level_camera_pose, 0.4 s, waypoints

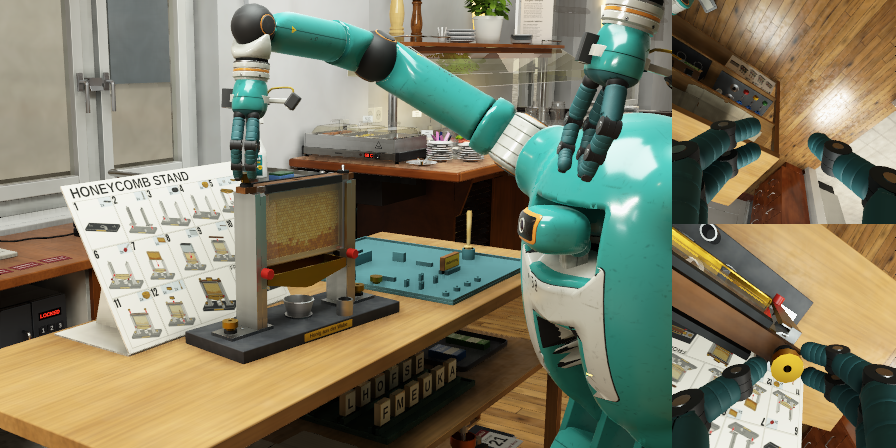R -145 187 1407, -5 99 -13, -7 -13 -99, 27, tips 0 -23 145, 12 21 146, -12 21 146. L 266 115 931, -27 96 -2, -3 -3 -100, 38, tips 0 28 146, 12 -27 146, -12 -27 147. Base. Camera 480, 0 19 98, 100 0 0
R464547602495599487493487401027t500500500i500500500m500500500 L567529483473596498497497400038t500500500i500500500m500500500 B500500500

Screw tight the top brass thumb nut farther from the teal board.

R463547601496599487575495434028i500501501
